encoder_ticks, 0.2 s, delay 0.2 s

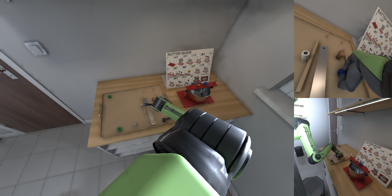R joints -17 37 120 -86 71, 368 -379 12, 0 0 -100, 58 -81 0, 7, tips 17 30 106, 18 60 108, 6 44 74, -10 40 66. Torso joints 719. Base. Head -41 53. Camera 106 -49 667, 46 -40 -80, -65 -76 0
1856,2464,3414,1074,2853,7,17,30,106,18,60,108,6,44,74,-10,40,66,719,0,0,2048,1583,2647

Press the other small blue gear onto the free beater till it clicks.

1857,2464,3414,1074,2853,0,18,37,104,19,52,105,6,44,71,-10,40,64,719,0,0,2048,1584,2647
